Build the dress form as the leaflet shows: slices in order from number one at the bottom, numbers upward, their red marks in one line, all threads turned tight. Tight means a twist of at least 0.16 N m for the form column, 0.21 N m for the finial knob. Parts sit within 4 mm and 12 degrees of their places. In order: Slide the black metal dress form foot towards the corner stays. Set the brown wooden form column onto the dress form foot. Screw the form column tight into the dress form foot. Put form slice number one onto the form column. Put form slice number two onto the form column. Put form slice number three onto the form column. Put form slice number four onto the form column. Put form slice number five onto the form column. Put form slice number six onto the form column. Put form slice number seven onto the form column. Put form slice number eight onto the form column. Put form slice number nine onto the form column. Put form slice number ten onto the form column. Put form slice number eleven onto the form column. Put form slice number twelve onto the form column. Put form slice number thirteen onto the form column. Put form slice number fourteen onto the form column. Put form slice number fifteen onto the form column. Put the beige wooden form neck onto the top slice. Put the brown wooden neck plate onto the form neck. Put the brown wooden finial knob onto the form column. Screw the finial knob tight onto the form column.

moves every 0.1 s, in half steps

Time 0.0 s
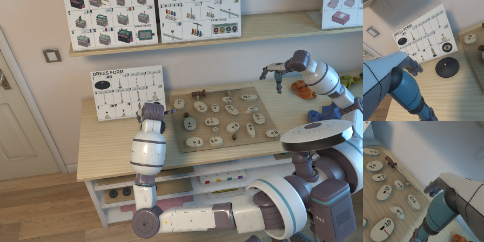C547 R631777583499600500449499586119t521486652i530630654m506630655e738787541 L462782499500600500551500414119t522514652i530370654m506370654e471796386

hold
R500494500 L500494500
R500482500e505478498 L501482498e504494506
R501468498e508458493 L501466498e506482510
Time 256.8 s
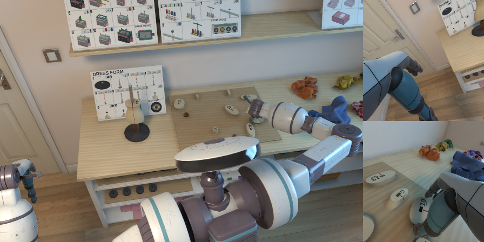C547 R619829567486595528588499547053t521513653i521618656m509555579e680751457 L355763409500600500538500407119t522514652i530370654m506370654e384791310

R508452490505466504500t500495500i500506498m500499503
R511470491508442509500t500491500i500510498m500499507
R513482492509428511500t500488500m500498509
R513488494510428514500t500489500m500500508
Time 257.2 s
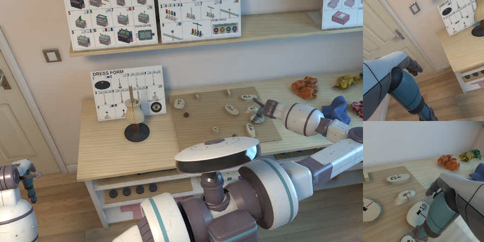C547 R620821565473593525566499575064t522505654i521624655m509554586e688742445 L355763409500600500538500407119t522514652i530370654m506370654e384791311

R512490496508436513500t500492500m500500506
R511492498506444513500i500499500m500501504
R510492501504450512500
R511496504502458511500i500498501
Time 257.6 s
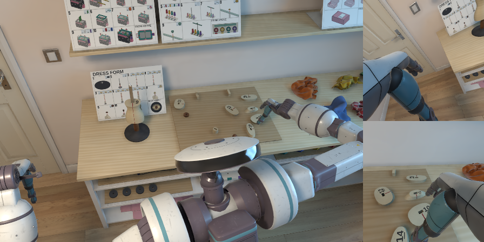C547 R621819564458590514530499595072t521497654i522624654m509554592e693736436 L355763409500600500538500407119t522514652i530370654m506370654e384791311

R511498506501464511500m500500501
R509500505501468509500i500497501
R508500507501470509500i500497500
R508502507501470509500i500497500
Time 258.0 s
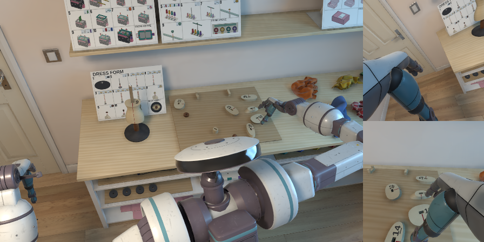C547 R623819565450587502503499600070t521497654i522620655m509554593e692736437 L355763409500600500538500407119t522514652i530370654m506370654e384791311

R508504509499468508500i500498500
R508504509499466508500i500499500
R508504509499466508500
R509506511498468506500
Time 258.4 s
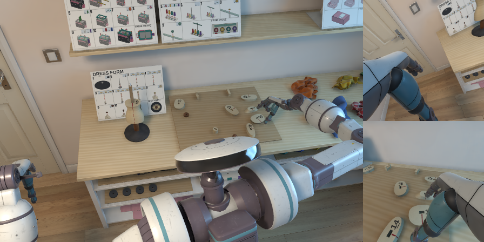C547 R624819566447584489479499598070t521497654i522619655m509554593e690740441 L355763409500600500538500407119t522514652i530370654m506370654e384791310

R520514522498470506500
R526520528498476506500
R518514521499486504500
R506506508
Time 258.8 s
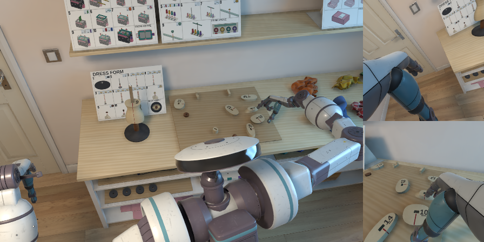C547 R628822570446582481465499594070t521497654i522619655m509554593e685746449 L355763409500600500538500407119t522514652i530370654m506370654e384791310

hold
hold
hold
hold
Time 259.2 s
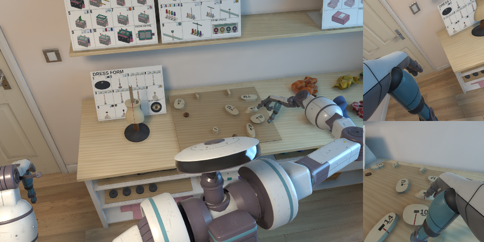C547 R628822570446582481465499594070t521497654i522619655m509554593e685747450 L355763409500600500538500407119t522514652i530370654m506370654e384791310

hold
hold
R500500500
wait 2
R484518499t500501500i500499500
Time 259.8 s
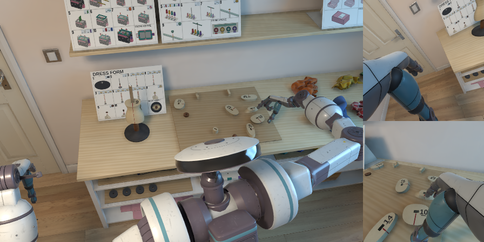C547 R628822570446582481466499594070t521497654i522619655m509554593e685747450 L355763409500600500538500407119t522514652i530370654m506370654e384791310

R467532497500498500500t500504500i500497500e492504510
R463540496i500497500
R475532500502498501500t500503500i500497500
R486526497t500503500i500497500
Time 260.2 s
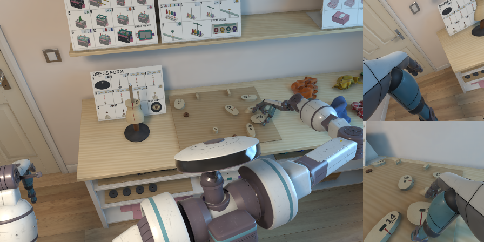C547 R621830569446582480464499593063t522501654i522615655m509554593e683748452 L355763409500600500538500407119t522514652i530370654m506370654e384791311

R494514500t500503500i500497500
Rt500503500i500497500
Rt500503500i500497500
Rt500503500i500497500
Rt500503500i500497500
Rt500503500i500497500
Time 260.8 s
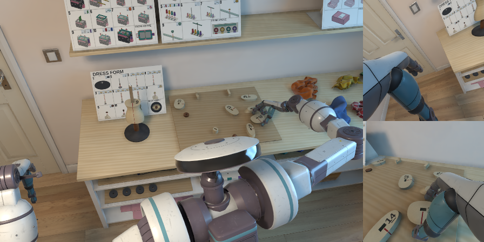C547 R621831569446582481464499593055t522507654i522609655m509554593e683749453 L355763409500600500538500407119t522514652i530370654m506370654e384791311

Rt500503500i500497500
Rt500503500i500497500
Rt500503500i500497500
Rt500503500i500497500
Rt500503500i500497500
Rt500503500i500497500
Rt500503500i500496500
Rt500504500
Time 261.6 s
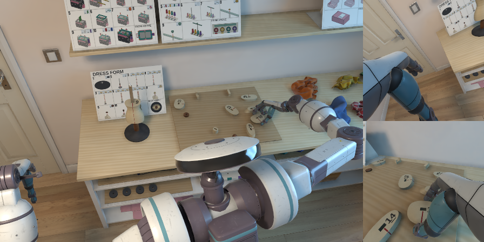C547 R621831569446582481464499593045t522513654i522602655m509554593e683749453 L355763409500600500538500407119t522514652i530370654m506370654e385791311

Ri500496500
Rt500502500i500498500
Rt500507499i500492499m500500497
R501500498t500513499i501487499m500499496
Ri501487499
Rt501516499i502485499m500500496
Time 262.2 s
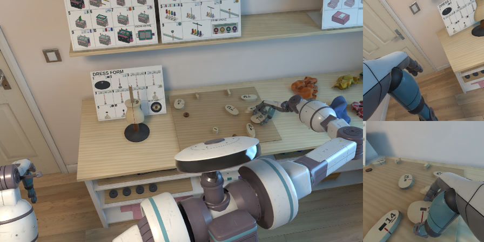C547 R621831569446582481464499593042t521514653i521600655m509554589e683749452 L355763409500600500538500407119t522514652i530370654m506370654e385791311

Rm500500496
Rm500500496
Rm500500496
R500478500
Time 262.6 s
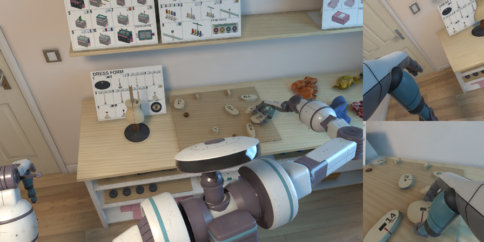C547 R621831569446582481464499593042t522515653i522600655m509554584e683749452 L355763409500600500538500407119t522514652i530370654m506370654e384791311

R498444499m500500496
R482416496500502500500
R454408491500504500500m500501497
R423416485500504500500
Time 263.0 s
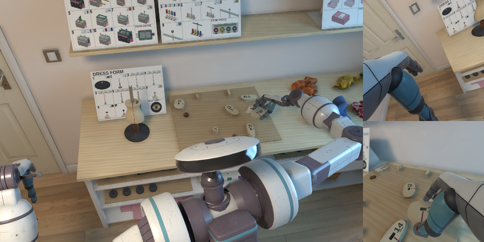C547 R617816568446582481466499594042t522515653i522600655m509554580e686744449 L355763409500600500538500407119t522514652i530370654m506370654e384791311

R398428483500504500500
R387440479500506500500
R383444478500508500500
R385442478499508502500
